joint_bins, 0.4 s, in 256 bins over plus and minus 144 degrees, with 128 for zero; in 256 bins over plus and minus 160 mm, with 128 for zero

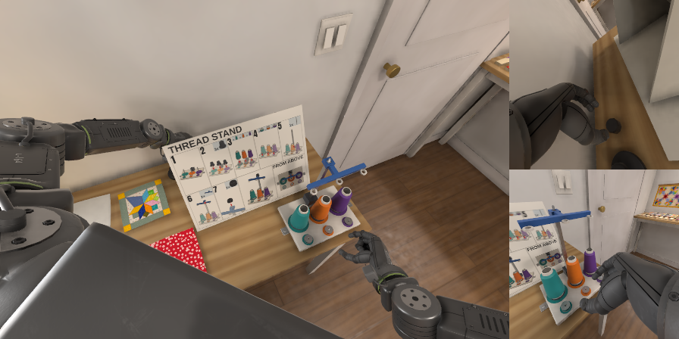R joints 62 58 -123 130 154 55 -25, 365 -118 159, 18 62 -76, 96 -27 0, 24, tips 12 13 104, 12 64 105, 5 36 63, -8 34 55, -18 33 50. L joints 50 63 -90 65 129 -18 -55, 504 446 68, 0 0 -100, -93 37 0, 41, tips 13 -12 104, 20 -66 105, 5 -66 105, -8 -34 56, -18 -33 50. Torso joints 882. Base. Head 23 56. Camera 119 29 740, 51 22 -83, 39 -92 0

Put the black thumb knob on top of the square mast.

128 128 128 128 128 128 128 78 128 128 128 128 128 128 128 128 128 128 128 128 128 128 128 120 121 137 117 133 126 117 131 128 127 128 128 128 128 128 128 128 128 128 128 128 128 128 128 128 128 128 128 128
